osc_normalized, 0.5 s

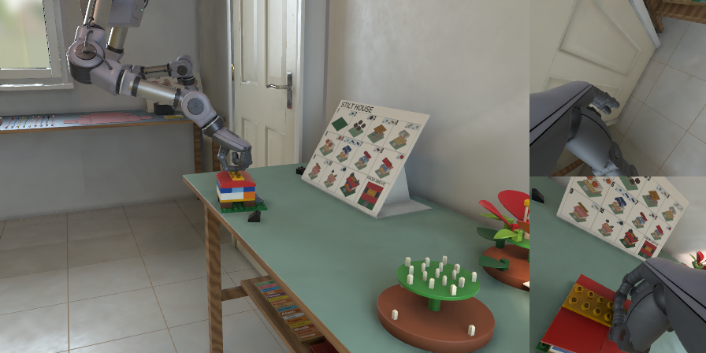R 390 -520 93, 1 0 -100, 100 -6 1, 0, tips 16 37 104, 21 46 105, 5 45 64, -12 43 57, -28 40 52. L 220 355 151, -46 26 -85, -88 -2 48, 96, tips 15 12 123, 26 -105 124, 5 -106 125, -16 -106 122, -39 -101 104. Base. Camera 314 -1789 428, 12 96 -26, 99 -12 0

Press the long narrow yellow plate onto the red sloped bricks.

[0.024, -0.017, 0.210, 0.000, 0.000, 0.000, 1.00, 0.000, 0.000, 0.000, 0.000, 0.000, 0.000, 0.000, 0.000, 0.000, -0.001, 0.002, -0.010, 0.000, 0.000, 0.000, 0.000, 0.000, 0.000, 0.000, 0.000, 0.000, -1.00, 0.000, 0.000, 0.000, 0.000, 0.000, 0.000, 0.000, 0.000, 0.000, 0.000, 0.000, 0.000, 0.000, 0.000, 0.000, 0.000, 0.000, 0.000]
